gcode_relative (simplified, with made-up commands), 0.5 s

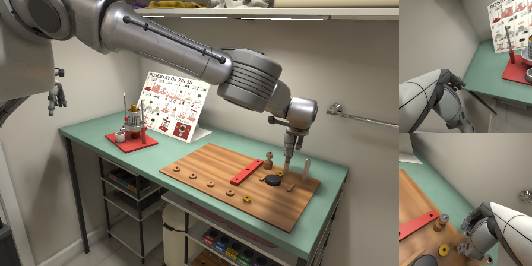R 598 -659 936, 0 0 -100, 100 7 0, 32, tips 15 26 134, 25 74 135, 7 75 135, -11 44 71. L 371 236 1032, 0 0 -100, -82 -57 0, 104, tips 9 10 133, 25 -112 135, 6 -113 135, -11 -113 131. Base. Camera -316 -718 1370, 84 38 -38, 43 -90 3

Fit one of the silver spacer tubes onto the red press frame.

T1 G91 G1 X0.6 Y0.5 Z-24.6 A0.0 B0.0 C0.0 S24.2
T1 M100 (thumb) 1.3 4.6 0.0
T1 M100 (index) 0.0 -4.0 0.0
T1 M100 (middle) 0.0 -5.0 0.0
